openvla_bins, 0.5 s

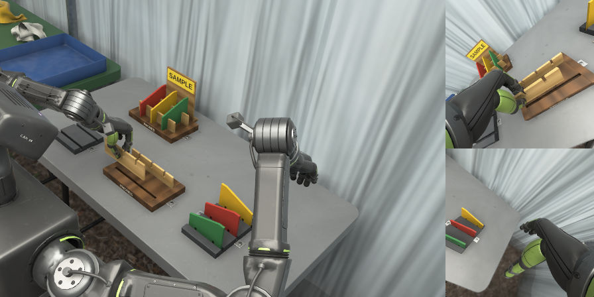R 124 86 1002, -11 80 60, 65 -40 65, 96, tips 15 -12 123, 21 106 124, 4 106 125, -13 107 122, -28 104 102. L -295 13 1363, -6 79 61, -69 40 -60, 2, tips 15 -37 124, 23 -54 126, 6 -54 125, -10 -43 56, -22 -41 51. Base. Camera 945, 11 -80 -60

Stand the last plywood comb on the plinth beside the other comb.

128 128 128 128 128 128 255 128 128 128 128 128 128 128 128 128 128 128 128 128 128 128 153 156 122 127 128 127 0 128 128 128 128 128 128 128 128 128 128 128 128 128 128 128 128 128 128
